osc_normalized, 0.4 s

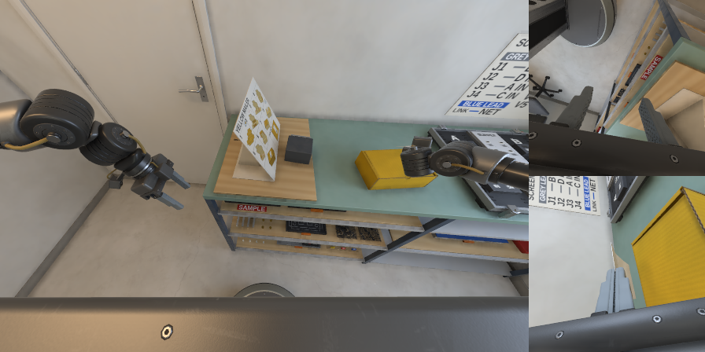R 621 -588 188, 68 -64 -36, -50 -3 -87, 0. L 401 243 206, -5 -43 -90, 100 3 -7, 64. Base. Head 0 52. Camera 125 0 651, 62 0 -79, 0 -100 0

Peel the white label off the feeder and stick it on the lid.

[0.001, -0.013, -0.120, 0.000, 0.000, 0.000, 1.00, 0.000, 0.000, 0.000, 0.000, 0.000, 0.000, -0.17, 0.000, 0.000, 0.000, 0.000, 0.000]
